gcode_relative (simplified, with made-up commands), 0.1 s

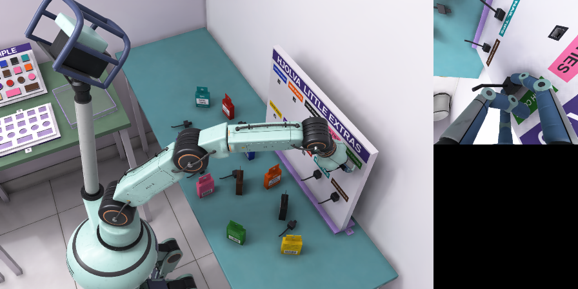R 634 -268 1167, 53 -2 -85, 85 -2 53, 29, tips 0 28 102, 18 8 147, -18 9 147. Base. Camera -35 -839 2231, 26 59 -76, 91 -42 -2

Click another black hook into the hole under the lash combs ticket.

G91 G1 X1.1 Y0.2 Z-0.1 A-0.1 B-1.1 C0.0 S14.5
